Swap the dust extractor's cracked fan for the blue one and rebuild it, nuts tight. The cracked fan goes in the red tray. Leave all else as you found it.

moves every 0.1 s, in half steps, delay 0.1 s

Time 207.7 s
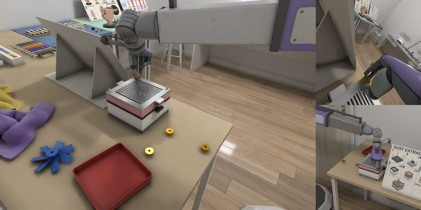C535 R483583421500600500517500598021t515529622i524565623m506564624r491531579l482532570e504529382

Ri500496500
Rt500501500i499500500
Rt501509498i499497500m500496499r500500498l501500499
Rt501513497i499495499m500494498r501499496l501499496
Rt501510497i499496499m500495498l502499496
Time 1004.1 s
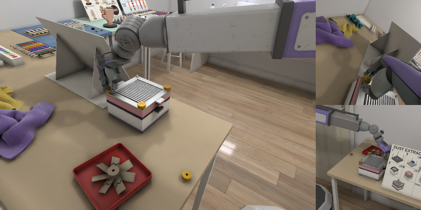C535 R463584393500600499445501584017t515531621i524564623m506563623r492528568l484530559e503529363

R503498501503604498500
R504498500501604497500i499491498m498486494r500500497l500501500
R507498500501606497500
R512498500500606496500
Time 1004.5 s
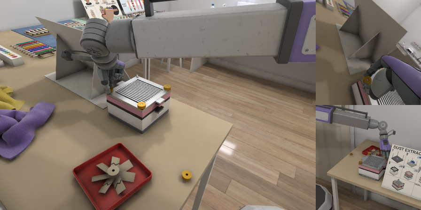C535 R461584393498600500516500599018t512532621i523560622m510569625r492528565l483531557e483529358

R515498498497586495500t505518493i499493498m495481493r500501498
R520496495497546495500
Rm493480493
Rt500510496
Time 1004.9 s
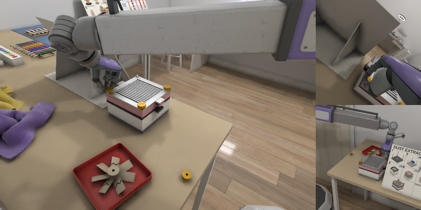C535 R460584394498600501558500582005t518541618i522553620m513569625r492529564l483531557e473529361

Ri500498499
Rt499510496i500497499m493480493
Rt499510496
hold
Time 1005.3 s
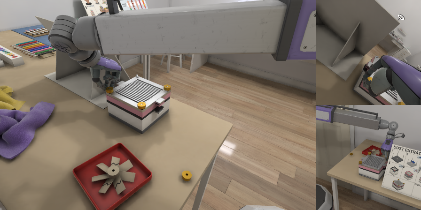C535 R460584394497600502557500582004t518542618i523553620m513569625r492529564l483531557e473529361

Rt499510495i499497499m493479492
Rt499509496i499498500m493480493
R524496490t498499499i500505501m493488495r499500503l500500502
Rt497486503i501515503m494498497r499501509l500500507
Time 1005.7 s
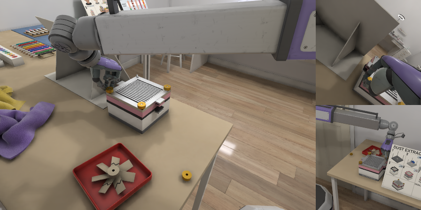C535 R460584394497600502557500582004t519542619i523554621m513568626r492529564l483531557e473529361

Rt496480503i501515502m494505497r499501508l499501513
R524494490t496479503i501515501m494505497r500501505
Rt498488501m493504497r500501503
Rt500496501m491501498r500501503
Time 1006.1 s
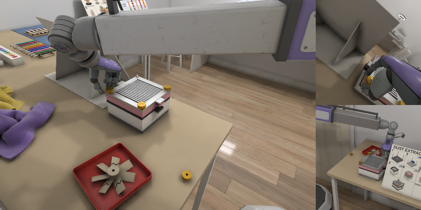C535 R459584393497600501557501582031t515525622i524567623m514574624r491530574l482531567e474529361

Rr500501503
Rt500501500m498499501r500501502l501501502
hold
Rm501499501
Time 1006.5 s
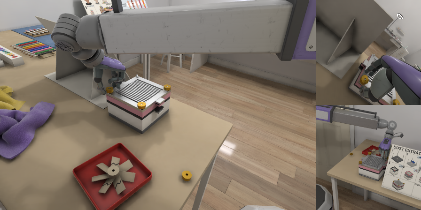C535 R463583392499600500559500580038t515521622i524574623m505575622r492531577l482532570e474529361

hold
Rt500501500i500498500
R503498501500498500500
R502500499500490500500t501506499i499496500m500497500l501500499
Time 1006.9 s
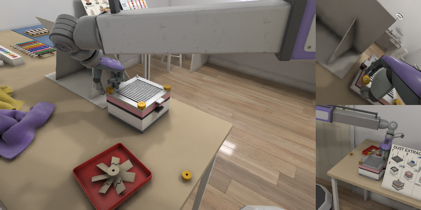C535 R463583393500600500560500580037t515522622i524573623m506574623r492532578l482533570e473529362

R502500499500460500500t500501500i500498500m500499500l501500500
R503498501500422500500t500501500i500498500m500499500
R505496501500402500500i500501500m500499500l500500501
R505496501501396502500t500501500
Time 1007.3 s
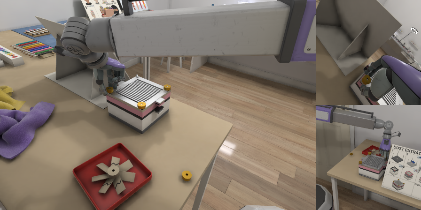C535 R462584392501600500525500597032t515524622i524570623m506572623r492532578l482532570e480530359

R503498501499394503500i500501500
R504498500499396503500m500499500
R504498500499396503500
R504496500499396503500
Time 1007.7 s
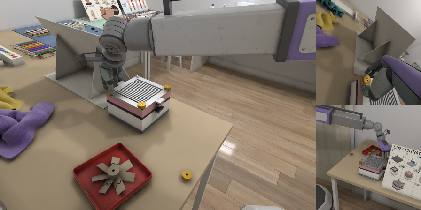C535 R462584392501600500451501587031t515525622i524571623m506571623r492532578l482532571e500529361

R504496502499396503500
R504496502499396503500
R502496503499396503500
R502498503498396504500
